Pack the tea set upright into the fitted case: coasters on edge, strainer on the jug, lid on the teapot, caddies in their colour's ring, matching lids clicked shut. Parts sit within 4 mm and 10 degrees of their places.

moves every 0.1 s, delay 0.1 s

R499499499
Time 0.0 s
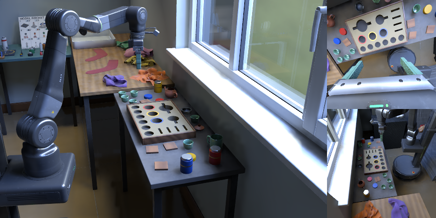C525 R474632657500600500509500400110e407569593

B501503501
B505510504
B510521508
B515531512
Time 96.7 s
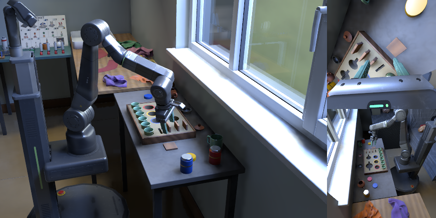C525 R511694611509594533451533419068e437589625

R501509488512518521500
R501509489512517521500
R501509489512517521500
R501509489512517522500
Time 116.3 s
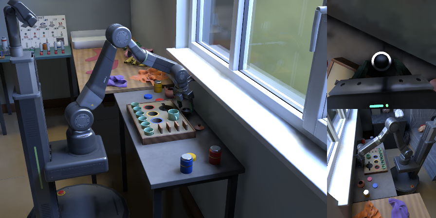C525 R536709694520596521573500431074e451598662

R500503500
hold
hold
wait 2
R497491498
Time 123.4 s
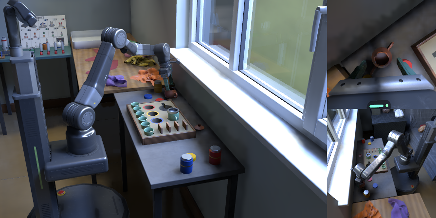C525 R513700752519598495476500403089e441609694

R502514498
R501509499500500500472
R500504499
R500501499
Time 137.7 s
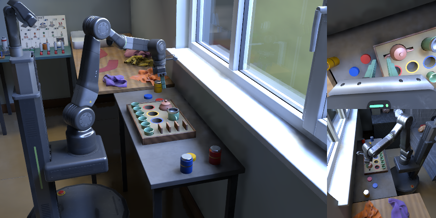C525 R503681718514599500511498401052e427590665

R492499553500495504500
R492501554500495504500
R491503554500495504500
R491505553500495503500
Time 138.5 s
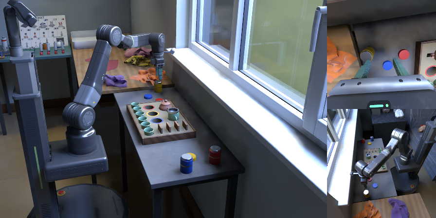C525 R495686766502600499526499403066e436608696

R494515532500497502500
R497513516
R499506505
R499501500501500500500
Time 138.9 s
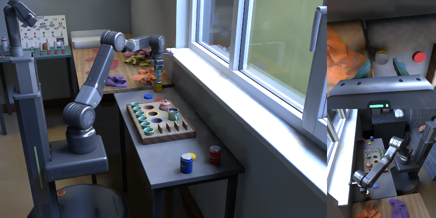C525 R494692775501600499528499404066e437615704

hold
R500499499
hold
hold
hold
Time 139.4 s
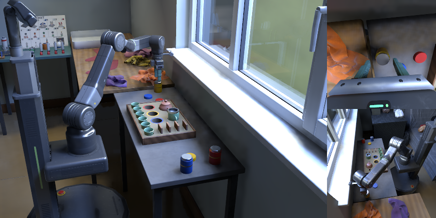C525 R494692775500600500528499404066e437615704

hold
R500506497
R500515495
R500521496
R499522498
R499518499
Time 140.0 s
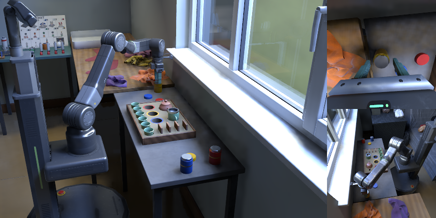C525 R494699774500600500528499404066e438616705

R500510499500500500473
R500504499
R500501499
R499500499
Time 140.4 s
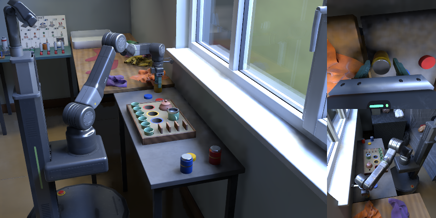C525 R494704774500600499528499404050e439617706

hold
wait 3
R499491499
R499482495
R499473481501500501500
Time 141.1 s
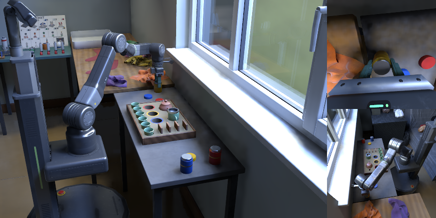C525 R494702774500600499528499404050e438616704

R498470466
R497474456500500501500
R497481452499500501500
R497487450499500502500
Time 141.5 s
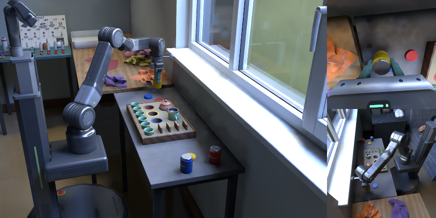C525 R493691759499600500529500404050e435604690

R497489450499500502500
R497491449
R497493449499500501500
R497494449499500502500
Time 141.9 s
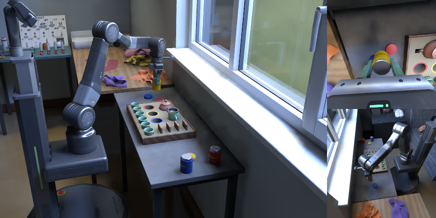C525 R492687737497600499528500404050e431595676

R497495449
R497497448499500501500
R497498448499500502500
R497499449
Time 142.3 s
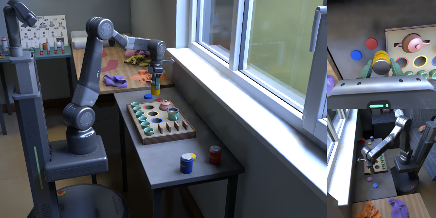C525 R492686714494600498529500404050e427589663

R497500449499500501500
R497501449499500501500
R497503449499500502500
R497507450
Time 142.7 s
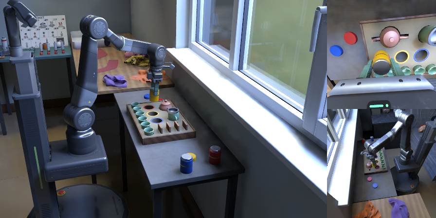C525 R491686692492600498528500404050e422586653

R497510454499500501500
R498510468
R499509483
R499506494
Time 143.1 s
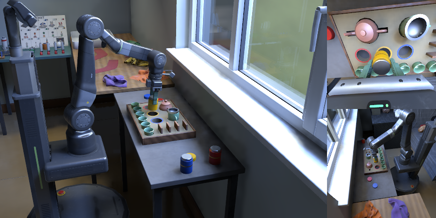C525 R490691675491600497529500404050e421585648

hold
hold
R500499500
hold
hold
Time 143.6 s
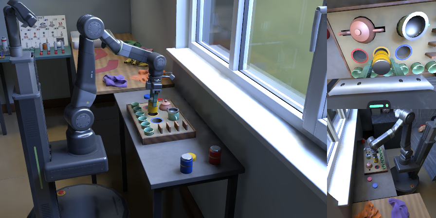C525 R490692674491600497529500404050e422585649

R500503499
R499506499
R499507500
R500507500
R501505500500500499500
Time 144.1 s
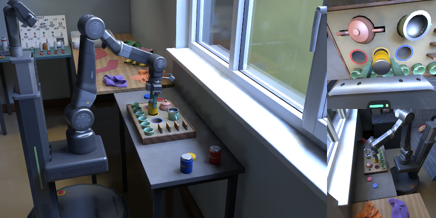C525 R490694674491600497528500404050e423585649

R501504500500500497500
R498506500501500494500
R496508499503500492500
R497511499
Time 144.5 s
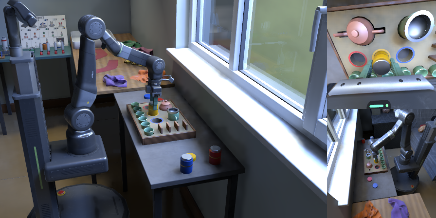C525 R490698674497600498528499404050e421585648

R498513499501500498500
R500509500
hold
hold
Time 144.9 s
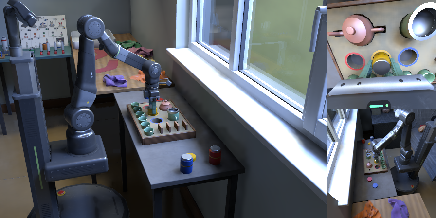C525 R489702674500600500528500404050e422585649

hold
R499500499500500500511
hold
hold
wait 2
